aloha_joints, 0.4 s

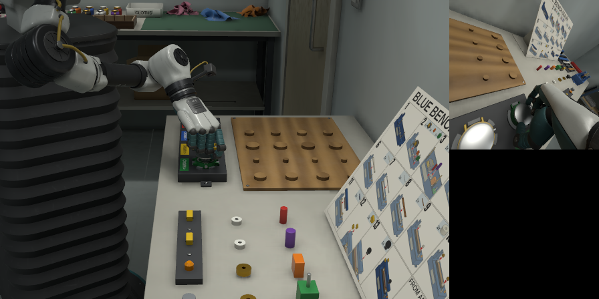R joints -43 43 125 -5 -87 111, 193 -452 33, 1 -1 -100, 14 -99 1, 24, tips 17 19 107, 16 73 108, 6 43 69, -10 41 61, -22 40 56. Torso joints 457. Base. Camera -411 -1452 551, 50 77 -39, 84 -54 2
[-0.753, 0.749, 2.183, -0.090, -1.525, 1.943, 0.25, 0.017, 0.019, 0.107, 0.016, 0.073, 0.108, 0.006, 0.043, 0.069, -0.010, 0.041, 0.061, -0.022, 0.040, 0.056, 0.457, 0.000, 0.000, 0.000]

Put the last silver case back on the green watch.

[-0.749, 0.734, 2.182, -0.095, -1.533, 1.935, 0.23, 0.016, 0.021, 0.106, 0.016, 0.071, 0.107, 0.006, 0.043, 0.069, -0.010, 0.041, 0.061, -0.021, 0.040, 0.056, 0.457, 0.000, 0.000, 0.000]
